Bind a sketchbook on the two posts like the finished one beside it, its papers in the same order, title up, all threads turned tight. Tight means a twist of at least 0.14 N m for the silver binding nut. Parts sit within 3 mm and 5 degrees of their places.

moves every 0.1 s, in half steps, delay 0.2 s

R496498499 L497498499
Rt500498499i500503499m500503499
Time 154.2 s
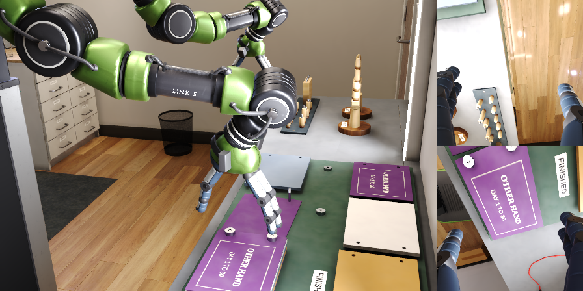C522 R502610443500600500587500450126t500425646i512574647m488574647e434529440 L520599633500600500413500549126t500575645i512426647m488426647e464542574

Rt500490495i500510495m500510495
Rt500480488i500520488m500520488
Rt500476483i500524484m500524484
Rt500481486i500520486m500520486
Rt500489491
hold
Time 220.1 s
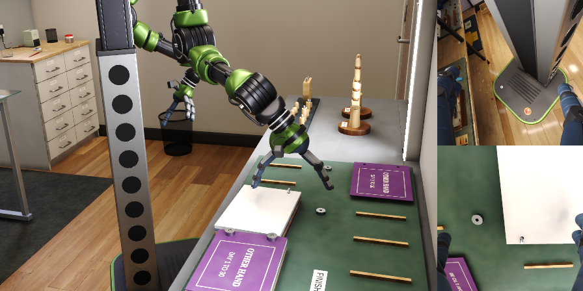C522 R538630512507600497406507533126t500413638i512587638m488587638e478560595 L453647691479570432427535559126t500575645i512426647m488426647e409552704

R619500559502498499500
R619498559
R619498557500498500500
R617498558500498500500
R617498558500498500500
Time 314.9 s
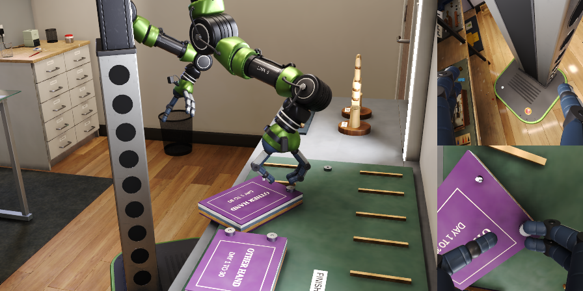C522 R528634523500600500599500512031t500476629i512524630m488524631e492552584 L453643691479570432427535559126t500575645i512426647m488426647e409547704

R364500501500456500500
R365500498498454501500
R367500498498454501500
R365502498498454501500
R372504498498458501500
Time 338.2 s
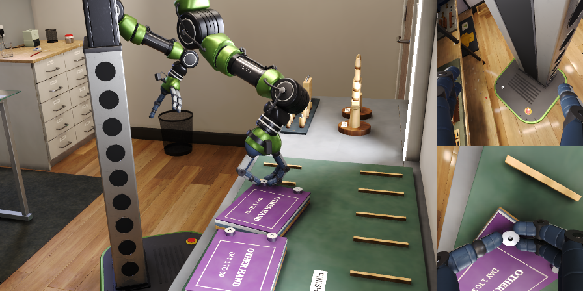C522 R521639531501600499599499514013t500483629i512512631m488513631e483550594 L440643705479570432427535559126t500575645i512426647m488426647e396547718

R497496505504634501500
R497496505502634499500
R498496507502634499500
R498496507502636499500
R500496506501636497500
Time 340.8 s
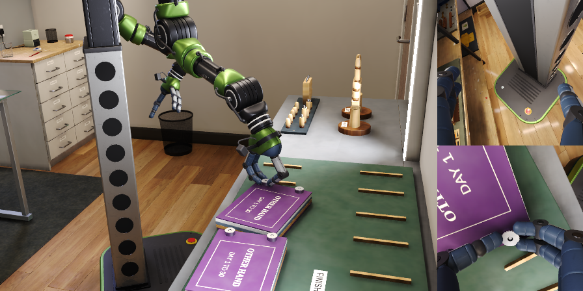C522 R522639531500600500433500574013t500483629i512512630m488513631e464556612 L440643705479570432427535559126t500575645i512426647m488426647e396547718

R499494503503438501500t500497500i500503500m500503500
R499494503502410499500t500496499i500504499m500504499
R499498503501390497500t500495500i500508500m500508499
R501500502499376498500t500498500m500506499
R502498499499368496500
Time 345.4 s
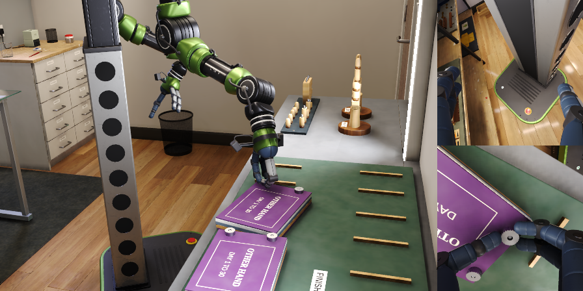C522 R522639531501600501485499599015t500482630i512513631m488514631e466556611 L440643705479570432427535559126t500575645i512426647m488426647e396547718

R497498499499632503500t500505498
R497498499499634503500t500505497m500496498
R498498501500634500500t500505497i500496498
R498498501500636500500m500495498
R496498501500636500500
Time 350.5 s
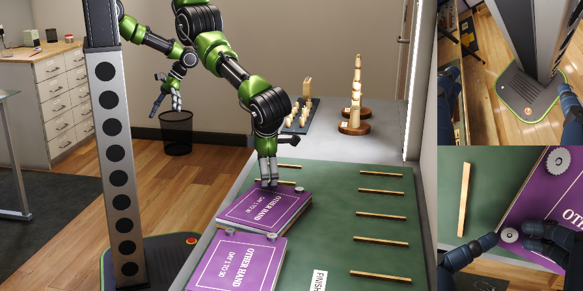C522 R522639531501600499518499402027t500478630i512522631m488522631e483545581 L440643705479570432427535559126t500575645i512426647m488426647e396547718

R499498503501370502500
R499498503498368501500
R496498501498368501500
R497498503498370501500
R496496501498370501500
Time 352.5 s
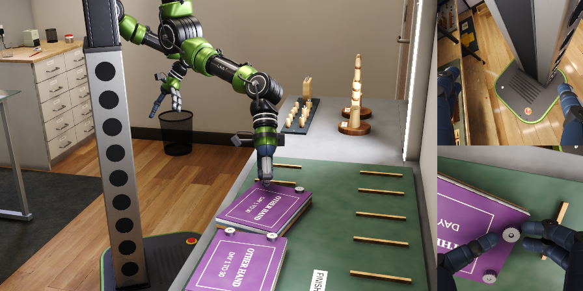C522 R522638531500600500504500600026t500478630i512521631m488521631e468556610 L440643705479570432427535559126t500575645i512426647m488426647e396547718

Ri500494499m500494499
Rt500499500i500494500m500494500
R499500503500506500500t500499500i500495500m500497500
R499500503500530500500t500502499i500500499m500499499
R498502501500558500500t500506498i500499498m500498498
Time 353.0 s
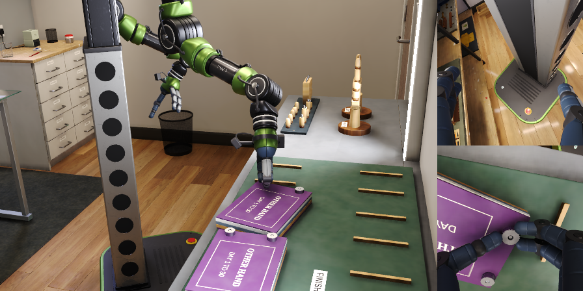C522 R522639531500600501504499600015t500482630i512513631m488514631e468556609 L440643705479570432427535559126t500575645i512426647m488426647e396547718

R498502501500578500500t500508497i500498498m500497498
R498500501500586500500i500498499m500497498
R498500501501586502500m500496497
R498500501501586502500
R499500503501586502500i500497498m500495497
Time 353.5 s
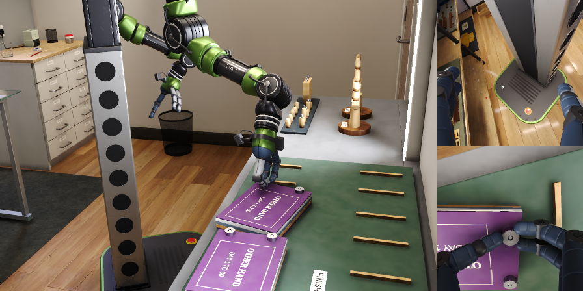C522 R522640531501600500548499588013t500483629i512513630m488514631e472555606 L440643705479570432427535559126t500575645i512426647m488426647e396547718

R499500503501588502500
R499500503501588502500
R499500503500586500500
R499500503500586500500
R497498503500586500500
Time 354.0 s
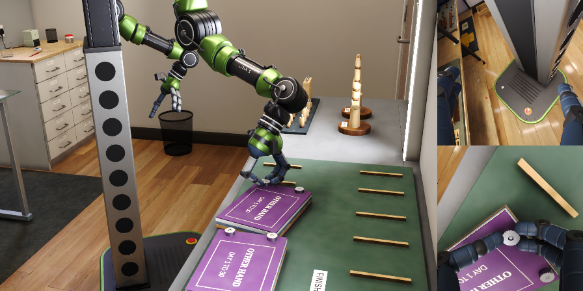C522 R522640532500600500592500540013t500484629i512514630m488515631e482551596 L440643705479570432427535559126t500575645i512426647m488426647e396547718

R497498503503588501500
R499500503503586501500
R499498503502586499500
R499498503500586500500
R497498503500588500500
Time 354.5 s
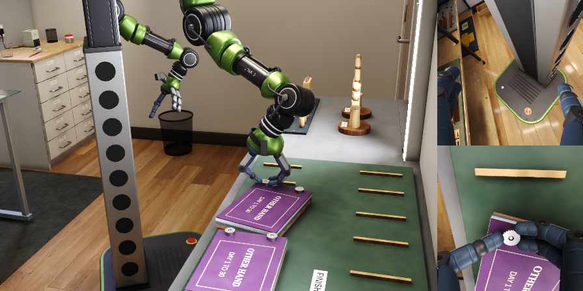C522 R522640532500600500597500476013t500484629i512514630m488515630e488546587 L440643705479570432427535559126t500575645i512426647m488426647e396547718

R499498503500588500500
R499498503500586500500
R499498503500586500500
R499498503502586499500
R497498503502586499500
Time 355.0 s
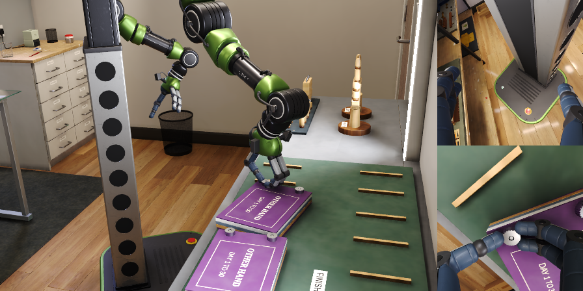C522 R522640532500600500563500422013t500484629i512514630m488515631e488543580 L440643705479570432427535559126t500575645i512426647m488426647e396547718

R497498503500586500500
R497498503500588500500
R499498503500588500500
R498498501500588500500
R498500501500586500500
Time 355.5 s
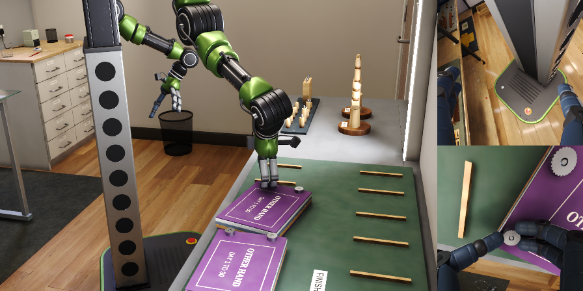C522 R522640532500600500502500400013t500484629i512514630m488515631e483545580 L440643705479570432427535559126t500575645i512426647m488426647e396547718

R498500501500586500500
R499500503499586498500
R499498503499588498500
R499498503500588500500
R499498503498588501500
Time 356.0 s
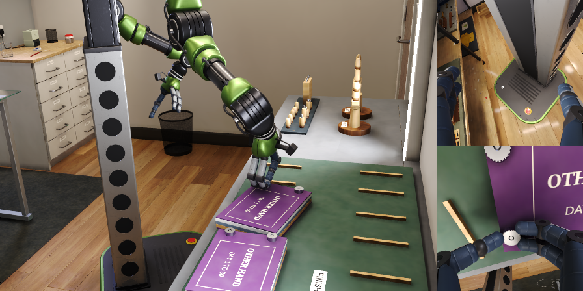C522 R522640532500600501441501419013t500484629i512514630m488515631e476549587 L440643705479570432427535559126t500575645i512426647m488426647e396547718

R500498500498586501500
R500498500498586501500
R500498500498586501500t500503498i500495498m500493497
R500498500497588499500
R500498500497588499500
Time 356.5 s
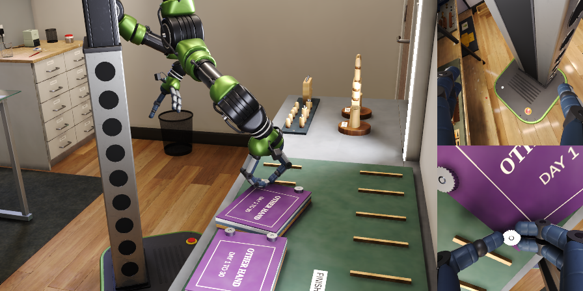C522 R522640532500600502404500472013t500484629i512514630m488515631e470553597 L440643705479570432427535559126t500575645i512426647m488426647e396547718

R500498500498588501500
R500498500498586501500
R498500501496586501500
R498500501496586501500
R500498500496582501500
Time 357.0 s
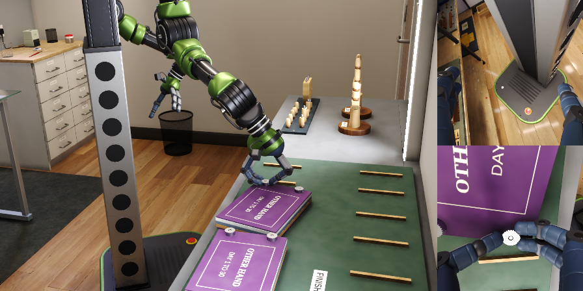C522 R522640532500600502407500536013t500483629i512514630m488514631e466555607 L440643705479570432427535559126t500575645i512426647m488426647e396547718

R502498499498558501500
hold
R499498498498510501500
hold
hold
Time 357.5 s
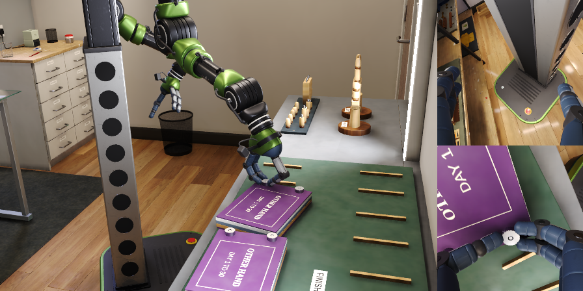C522 R522640532501600502432499573013t500483629i512513630m488514631e464556612 L440643705479570432427535559126t500575645i512426647m488426647e396547718

hold
R499494498t500503499i500497498m500495497
R499490498498494501500t500501500i500499500m500498499
R500490500498468501500t500499500i500501500m500501500
R498492501500436500500t500498500i500502500m500502500
R498496501500408500500t500496500i500504500m500504500
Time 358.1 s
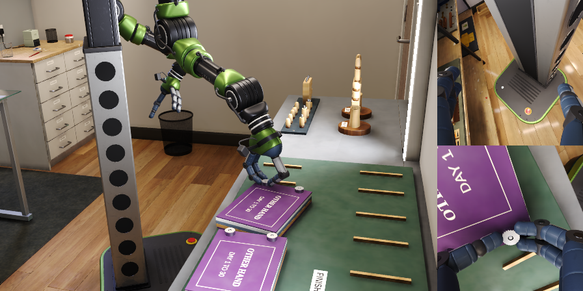C522 R522639532500600501432500573014t500483629i512513630m488514631e464556612 L440643705479570432427535559126t500575645i512426647m488426647e396548718

R500498500499388498500t500495500i500505500m500505500
R501498502499376498500i500506500m500506500
R502498499499370496500t500498500i500505500m500504500
R503498501499368498500
R500498500501368497500
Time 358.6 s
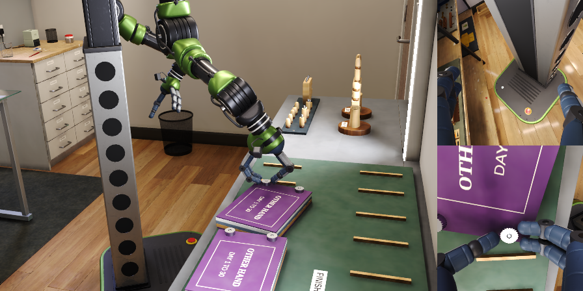C522 R522639532499600500401499516024t500478629i512518630m488519631e466555607 L440643705479570432427535559126t500575645i512426647m488426647e396547718

R499498503502366499500
R499498503502368499500
R499498503500368500500
R499498503500368500500
R499498503500368500500
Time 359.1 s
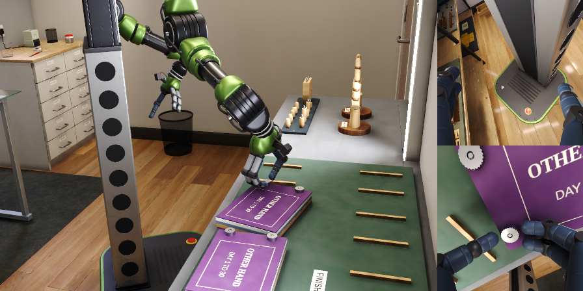C522 R522639532501600500433500426027t500478629i512522631m488522631e474551591 L440643705479570432427535559126t500575645i512426647m488426647e396547718

R499496503500368500500
R499496503500368500500
R497496503501368502500
R499498503501368502500
R499498503500368500500
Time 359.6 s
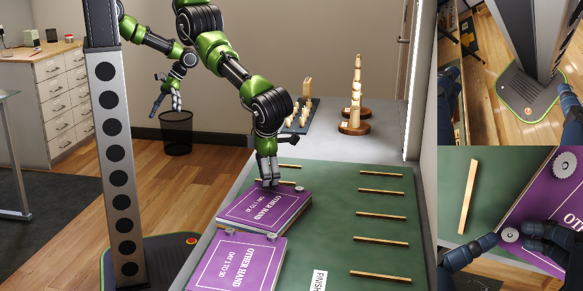C522 R522639532501600500525500403027t500478629i512522631m488522631e484545580 L440643705479570432427535559126t500575645i512426647m488426647e396547718

R499498503498368501500
R497498503498368501500
R497498503498368501500
R498498501500368500500
R498498501498368501500
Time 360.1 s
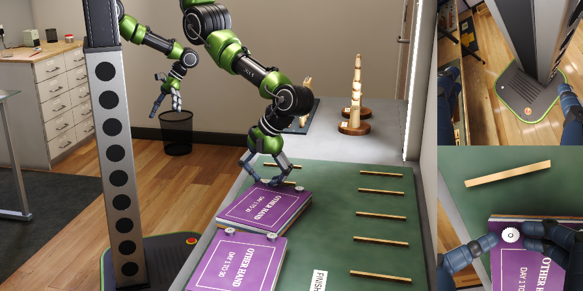C522 R522639532501600500595499468027t500478629i512522631m488522631e488546586 L440643705479570432427535559126t500575645i512426647m488426647e396547718

R499498503498368501500
R499498503497368499500
R497498503497368499500
R497498503497368499500
R499498503497368499500
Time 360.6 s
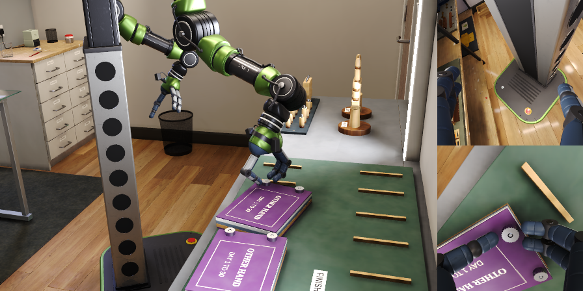C522 R523639532501600501578499562027t500478629i512522631m488522631e479552600 L440643705479570432427535559126t500575645i512426647m488426647e396547718

R500502500499384498500
R500508500506424498500
R498514501510466499500
hold
hold
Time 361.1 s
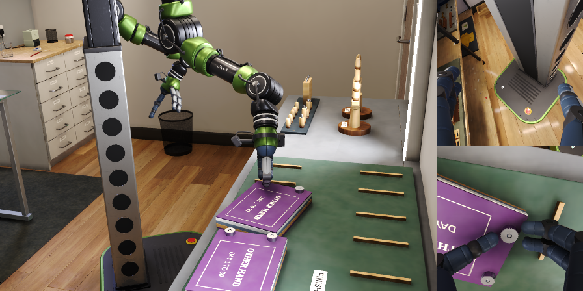C522 R522639532500600502501498600027t500478629i512522631m488522631e468556610 L440643705479570432427535559126t500575645i512426647m488426647e396547718

Rt500499502
Rt500498502
hold
Rt500503501i500495500m500494499
R499504503
Rt500504501i500495500
Rt500504501i500495500m500495500
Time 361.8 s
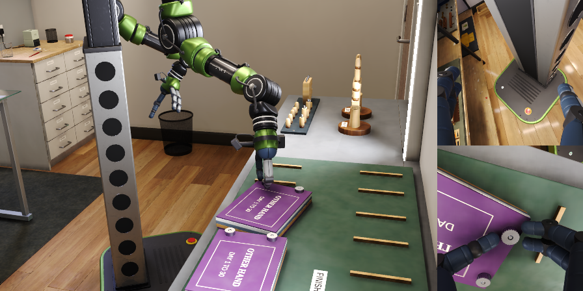C522 R522640532500600505497495600025t500479628i512521631m488521631e468555609 L440643705479570432427535559126t500575645i512426647m488426647e396547718

R499504504502512499500t500504501i500495500m500495500
R497504505502536499500t500501501i500495500m500495500
R497504505502562499500t500501500i500499499m500499499
R497504505503578501500t500505497i500496497m500497497
R497504503503584501500t500510494i500493496m500494496
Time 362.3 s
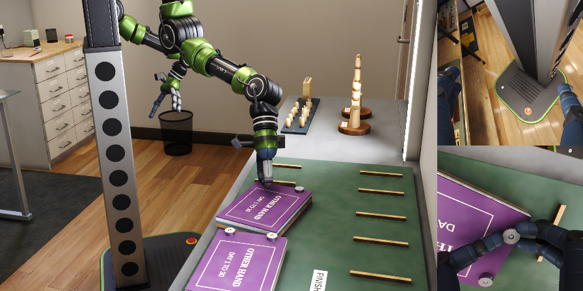C522 R523639532501600505503495600014t500483629i512514631m488514631e469555608 L440643705479570432427535559126t500575645i512426647m488426647e396547718

R497504503503586501500t500512493i500492495m500492496
R497504503501586502500i500491496
R497502505501586502500
R497502505501586502500
R497502505501586502500i500491495
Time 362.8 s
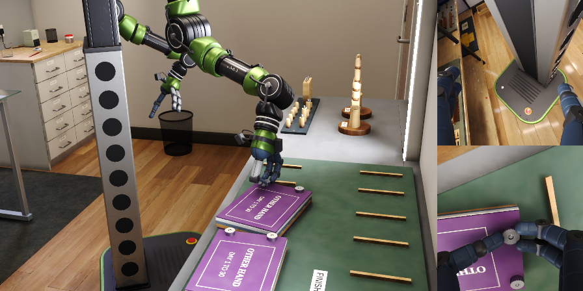C522 R523640532504600505558494581012t500484628i512514630m488514630e475554603 L440643705479570432427535559126t500575645i512426647m488426647e396547718

R497502505501586502500
R497502505501586502500
R497502505501586502500
R497502505501586502500
R497502505501586502500
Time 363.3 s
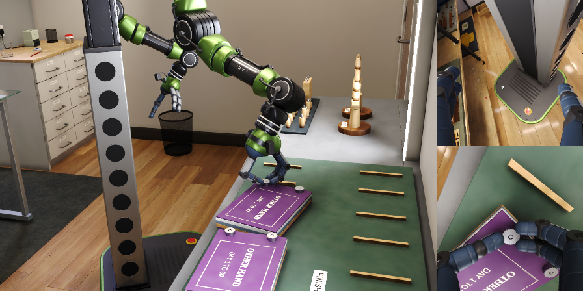C522 R523640532506600502595493532012t500484628i512514630m488513630e481551595 L440643705479570432427535559126t500575645i512426647m488426647e396547718

R497502505501586504500
R497502505503586503500
R497502505503586501500
R497502505503586501500
R497502505501584502500
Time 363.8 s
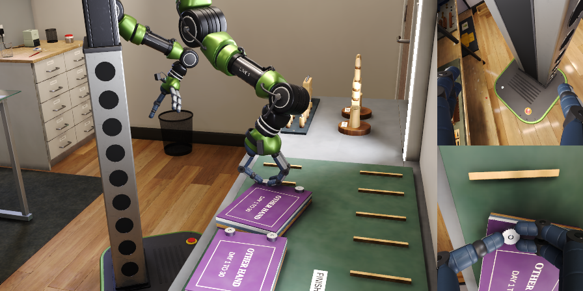C522 R522640532506600498595494470012t500484628i512514630m488514630e485547588 L440643705479570432427535559126t500575645i512426647m488426647e396547718

R499502504503584503500
R499502504503584501500
R499502504503586501500
R499502504503586501500
R499502504503586501500
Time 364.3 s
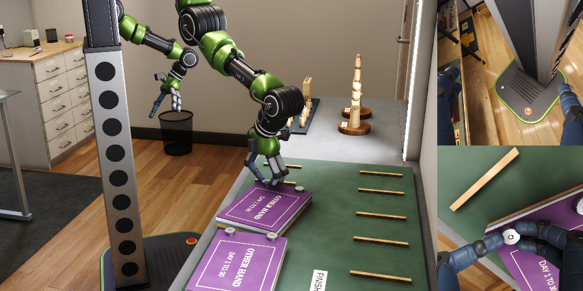C522 R522640532504600495555494417012t500485627i512514630m488514630e484546584 L440643705479570432427535559126t500575645i512426647m488426647e396547718

R499502503503586501500
R499502503503586501500
R499502503503584501500
R499502503503584501500t500510495
R499502503503584501500
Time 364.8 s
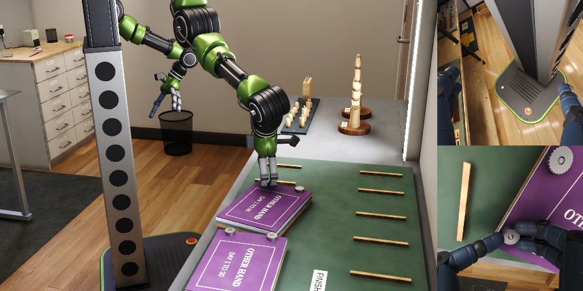C522 R523640532501600494501494400012t500485627i512514630m488514630e481547585 L440643705479570432427535559126t500575645i512426647m488426647e396547718

R499502503503586501500
R499502503502586499500
R499502503502586499500
R499502503502586499500
R497502503502576499500
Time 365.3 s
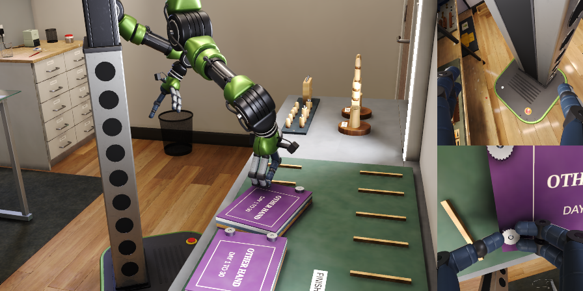C522 R523640532497600495443494418012t500484628i512514630m488514630e475551590 L440643705479570432427535559126t500575645i512426647m488426647e396547718

R495502506504550499500
Rt500508497m500489495
hold
Rt500504500i500494496m500489494
hold
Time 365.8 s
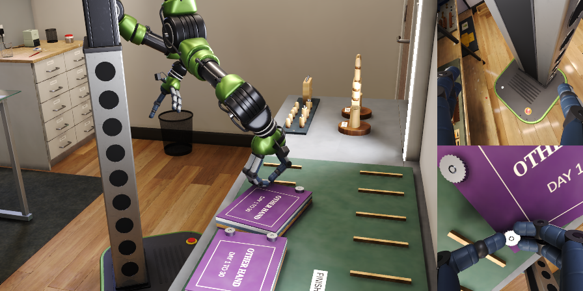C522 R523640532497600497412496452010t500487626i512512630m488516631e472553596 L440643705479570432427535559126t500575645i512426647m488426647e396547718

R494502506t500502500i500496497m500493496
R494496506505500496500t500501500i500499500m500499500
R494492506506486494500t500499500i500501500m500502500
R495494506506450494500t500498500i500503500m500503500
R497494505503416497500t500496500i500505500m500505500
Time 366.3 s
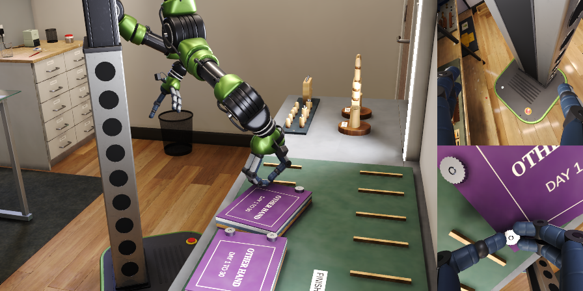C522 R523639532498600498412498452009t500487626i512512630m488515632e471553596 L440643705479570432427535559126t500575645i512426647m488426647e396548718

R497496505502394499500t500494501i500508500m500506500
R499496503500386500500t500494502
R499498503500384500500t500495502m500502499
R498498501500384500500t500497502
R499498503500384500500t500498502
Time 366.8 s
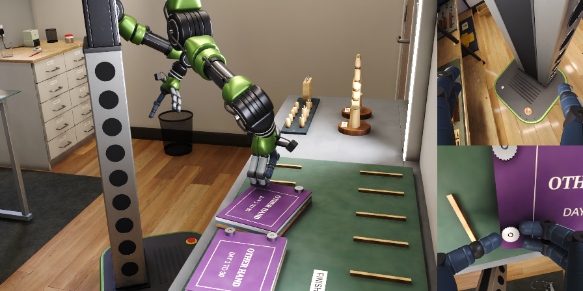C522 R522639533501600500460500408023t500481627i512520630m488522632e476550588 L440643705479570432427535559126t500575645i512426647m488426647e396547718

R499496503500384500500
R499496503500384500500t500499501
R499498503501384502500
R498498501501384502500
R499502503500400500500
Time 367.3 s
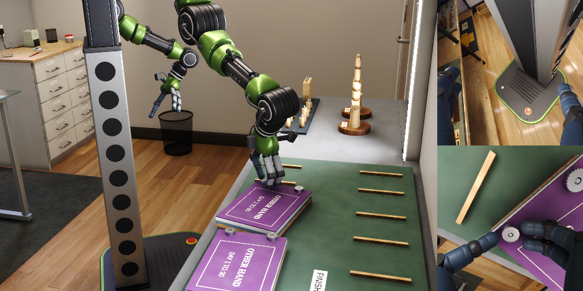C522 R522639533501600500545499411026t500478629i512521630m488522631e485545581 L440643705479570432427535559126t500575645i512426647m488426647e396547718

R499508503496436495500
R499512503493470492500
hold
R498506501
Rt500499501
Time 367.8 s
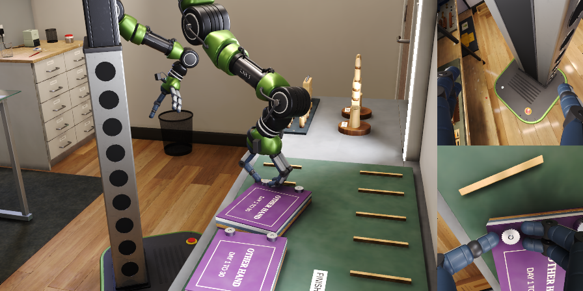C522 R522640533503600499585496447026t500478629i512521630m488522631e487546584 L440643705479570432427535559126t500575645i512426647m488426647e396547718

R500506500499502498500
Rt500498502
hold
Rt500503502i500495501m500495500
R500504500t500503501i500495500
Rt500504501i500495500m500495500
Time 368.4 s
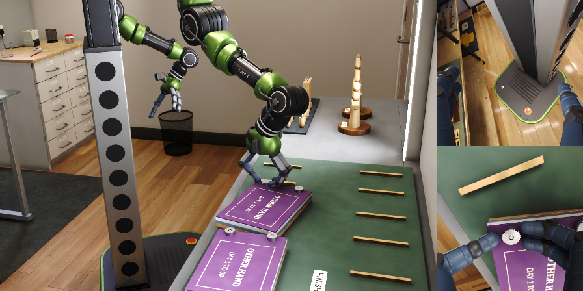C522 R522640533504600498585495448026t500478628i512521630m488522631e486546585 L440643705479570432427535559126t500575645i512426647m488426647e396547718

Rt500504501i500495500m500495500
Rt500504501i500495500m500495500
Rt500504501i500498500m500498500
Rt500502499i500498498m500498498
R500504500t500506496i500495496m500495496
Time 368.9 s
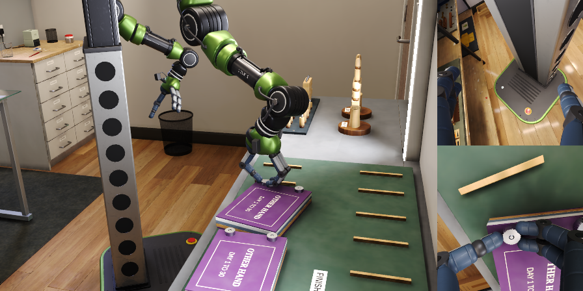C522 R522640533504600498585495448014t500484629i512515631m488515631e486546586 L440643705479570432427535559126t500575645i512426647m488426647e396547718

Rt500510494i500491495m500491495
Rt500510494
Ri500491496m500491496
hold
R500502500500512500500t500509495
R500502500500536500500
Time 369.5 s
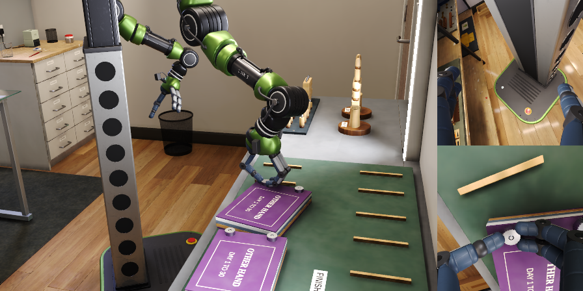C522 R522640533505600498585495448012t500485627i512514630m488515630e486546586 L440643705479570432427535559126t500575645i512426647m488426647e396547718

R500502500500562500500
R500502500500578500500
R500502500500572500500
R497502499502548499500
R497500499502524499500
